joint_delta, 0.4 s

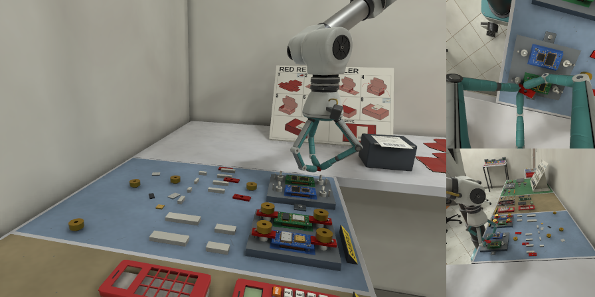R joints 24 91 -62 126 -112 61 -122, 233 -364 26, -3 1 -100, 95 -29 -3, 13, tips 0 -9 164, 13 6 167, -13 6 167. Torso joints 493. Base. Camera 308 315 298, 21 -93 -30, -97 -22 2

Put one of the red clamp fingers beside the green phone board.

R485509493515489489347487t500501499i490499496m511499495 B500500500
